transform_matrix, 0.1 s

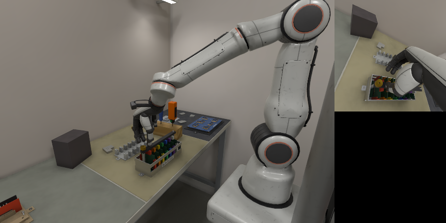R 518 155 134, -1 0 -100, 97 -24 -1, 35, tips 12 41 175, 34 97 178, 9 98 178, -14 57 94, -30 55 85. Base. Camera -32 611 494, 64 -71 -30, -74 -67 -1
matrix: 0.235 0.972 -0.010 0.518 0.972 -0.235 0.004 0.155 0.001 -0.010 -1.000 0.134; gripper: 0.035; thumb: 0.012 0.041 0.175; index: 0.034 0.097 0.178; middle: 0.009 0.098 0.178; ring: -0.014 0.057 0.094; little: -0.030 0.055 0.085
base: 0.000 0.000 0.000

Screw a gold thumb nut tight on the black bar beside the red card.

matrix: 0.201 0.980 -0.003 0.503 0.980 -0.201 -0.007 0.172 -0.007 -0.001 -1.000 0.135; gripper: 0.039; thumb: 0.021 0.036 0.177; little: -0.031 0.056 0.084
